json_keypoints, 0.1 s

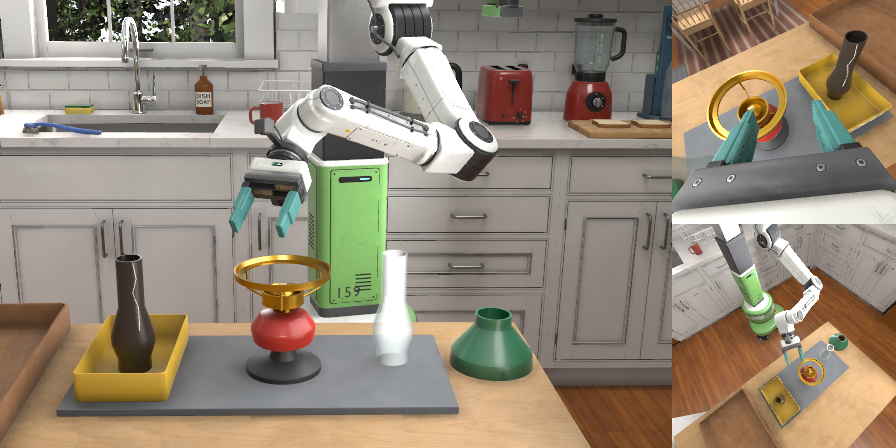R 834 -396 218, 69 -46 -56, -55 -83 0, 68. Camera 2115 -604 575, -93 24 -27, 25 97 1
{"arm": {"points": [751.4, -340.7, 285.3, 858.4, -358.8, 217.8, 809.9, -432.4, 218.1]}}

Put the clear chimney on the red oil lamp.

{"arm": {"points": [750.9, -291.8, 288.8, 858.2, -300.8, 220.0, 815.7, -378.0, 220.2]}}
